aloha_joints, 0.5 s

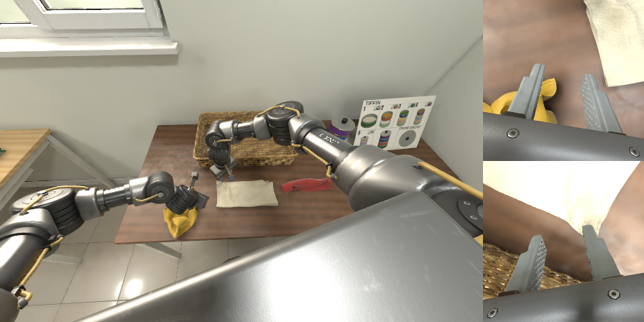R joints 72 6 -105 69 -69 -15 -50, 540 -86 88, 7 -5 -100, -40 92 -7, 40. L joints 60 19 -100 101 -49 -51 109, 477 47 89, 41 -22 -88, -66 -74 -13, 40. Torso joints 900. Base. Camera 120 -24 786, 56 -19 -81, -32 -95 0
[1.054, 0.332, -1.744, 1.762, -0.854, -0.886, 1.903, 0.36, 1.263, 0.097, -1.833, 1.198, -1.202, -0.263, -0.871, 0.36, 0.900, 0.000, 0.000, 0.000]

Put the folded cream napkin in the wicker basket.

[0.979, 0.288, -1.744, 1.744, -0.758, -1.011, 2.018, 0.36, 1.213, 0.019, -1.784, 1.046, -1.235, -0.257, -0.663, 0.36, 0.900, 0.000, 0.000, 0.000]
